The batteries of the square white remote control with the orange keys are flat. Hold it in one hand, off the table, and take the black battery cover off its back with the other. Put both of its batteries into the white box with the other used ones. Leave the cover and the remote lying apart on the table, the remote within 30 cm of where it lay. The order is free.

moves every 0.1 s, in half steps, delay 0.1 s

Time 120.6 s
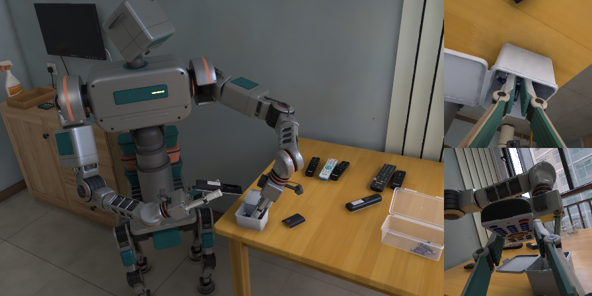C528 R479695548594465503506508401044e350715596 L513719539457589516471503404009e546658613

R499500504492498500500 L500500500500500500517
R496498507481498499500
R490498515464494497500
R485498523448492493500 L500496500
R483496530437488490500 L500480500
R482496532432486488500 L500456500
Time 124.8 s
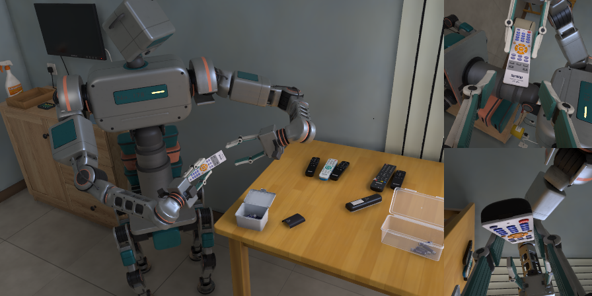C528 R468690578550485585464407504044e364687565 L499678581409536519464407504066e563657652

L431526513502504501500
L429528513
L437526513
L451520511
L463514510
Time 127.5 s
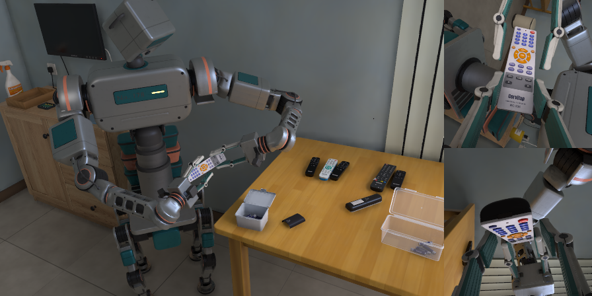C528 R468690578549485586464407504066e365686565 L482685584409536521464407504044e561662652

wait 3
R493502491
R485504475
R469510448
R453516420
R448518409 L512500497494496502500
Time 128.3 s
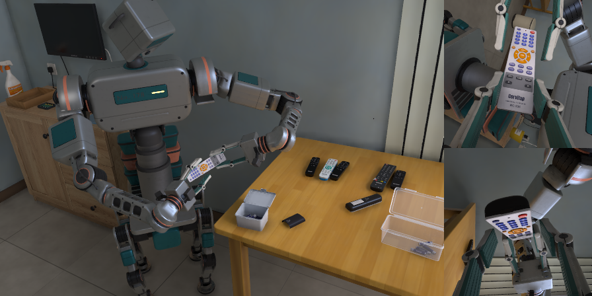C528 R465691573549485586464407504066e365685564 L482685584409536521464407504044e561662652

R452514416 L531502493486490502500
R465508439 L561502489472478505500
L595502482458468507500
L621504479450458506500
L634504476443454503500
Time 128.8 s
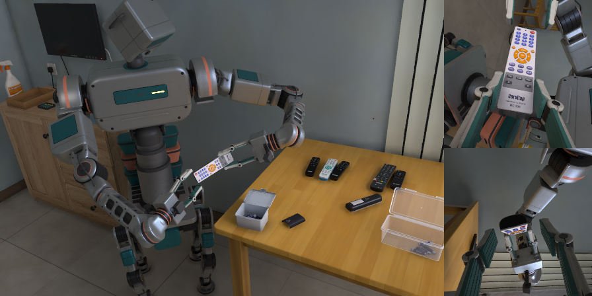C528 R458693560549484586464407504066e368677560 L492685582406535504466407514044e563658660

L643508475443452497500
R500500500 L646510474442454491500
L648516474446454484500
L651520475447454475500
L651526477452454468500
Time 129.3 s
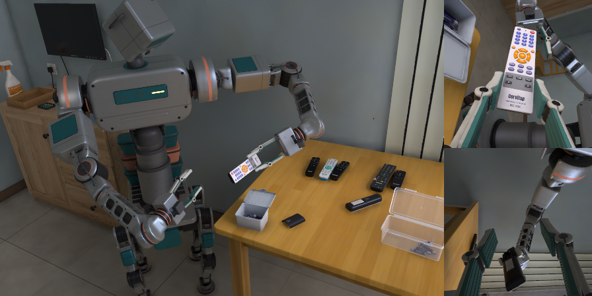C528 R458693559549484586464407503066e369677560 L520687577413531463455418536044e566637678

L650530481458456460500
L651536483464460454500
L650542486471462448500
L650548486478464444500
L648552488484466440500
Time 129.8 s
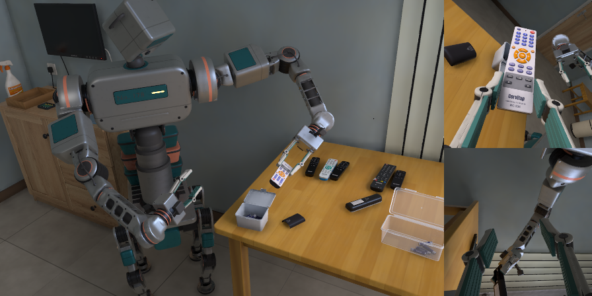C528 R458693559549485586464407504066e369677560 L549694574438539432425446538044e564622683

L646554489489468437500
L645556491495470435500
L635560492500472438500
L618564492501476444500
L588572495503482458500
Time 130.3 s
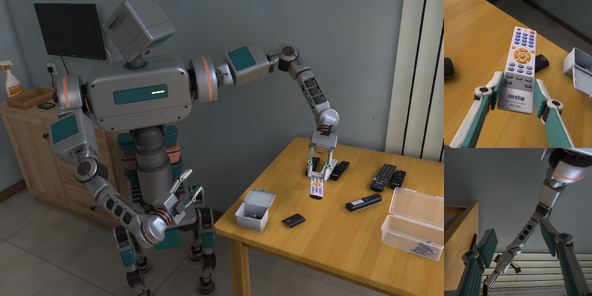C528 R458693559549485586464407504066e369677560 L578705572473554420404485522044e564620685

L555578495503490472500
L526576497
L510568497500498494500
L503554497
L499538498
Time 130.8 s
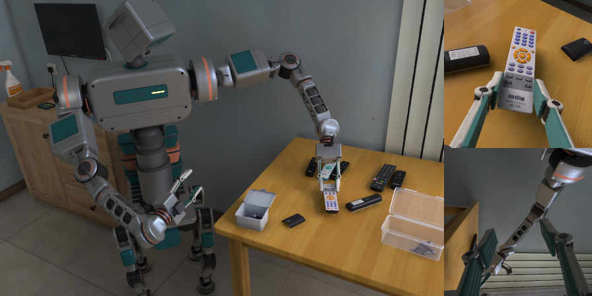C528 R458693559549485586465407504066e369677560 L587719571486558420401500516044e565628683

L498526501
L500512500
hold
hold
hold
L498500501500500500521
